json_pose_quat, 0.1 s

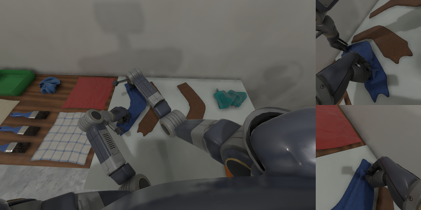R 666 -9 821, 2 0 -100, 99 13 2, 0, tips 14 46 121, 17 58 126, 3 54 124, -12 50 122, -28 52 109. L 429 71 821, 1 -1 -100, -69 72 -2, 0, tips 16 -44 122, 20 -58 126, 4 -56 124, -12 -51 122, -28 -53 110. Base. Head -17 57. Camera 100 -21 1432, 52 -16 -84, -29 -96 0
{"right": {"position": [0.666, -0.009, 0.821], "rotation": [0.006, 0.658, 0.753, 0.007], "gripper": 0.000, "thumb": [0.014, 0.046, 0.121], "index": [0.017, 0.058, 0.126], "middle": [0.003, 0.054, 0.124], "ring": [-0.012, 0.050, 0.122], "little": [-0.028, 0.052, 0.109]}, "left": {"position": [0.429, 0.071, 0.821], "rotation": [0.004, -0.372, 0.928, -0.008], "gripper": 0.000, "thumb": [0.016, -0.044, 0.122], "index": [0.020, -0.058, 0.126], "middle": [0.004, -0.056, 0.124], "ring": [-0.012, -0.051, 0.122], "little": [-0.028, -0.053, 0.110]}, "base": [0.000, 0.000, 0.000], "head": [-0.298, 0.994]}

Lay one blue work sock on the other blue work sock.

{"right": {"position": [0.668, -0.005, 0.819], "thumb": [0.019, 0.070, 0.108], "index": [0.019, 0.037, 0.118], "middle": [0.004, 0.046, 0.120]}, "left": {"position": [0.429, 0.076, 0.818], "rotation": [0.004, -0.372, 0.928, -0.007], "thumb": [0.019, -0.070, 0.108], "index": [0.019, -0.038, 0.118], "middle": [0.005, -0.049, 0.121]}}
